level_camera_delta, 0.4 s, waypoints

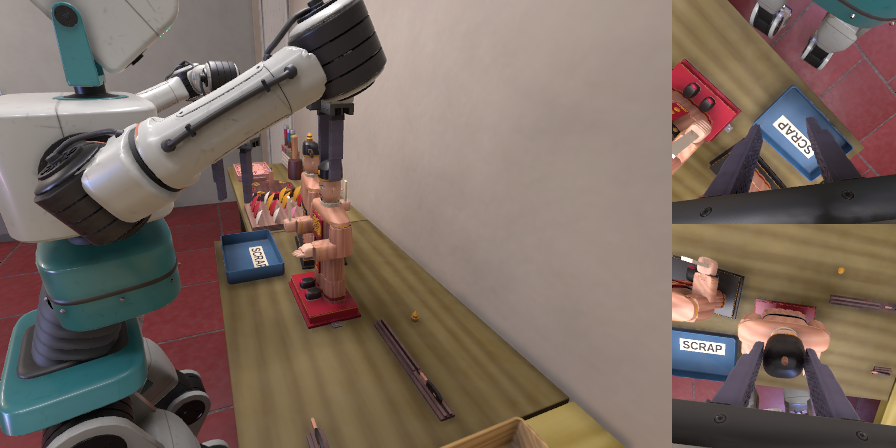R -10 196 713, 0 100 0, 34 0 -94, 51. L -234 281 784, 0 100 0, -96 0 27, 57. Base. Camera 518, 1 41 91, 100 -1 0

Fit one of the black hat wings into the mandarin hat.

R500498500500500500511 L501499499501501500506 B500500500
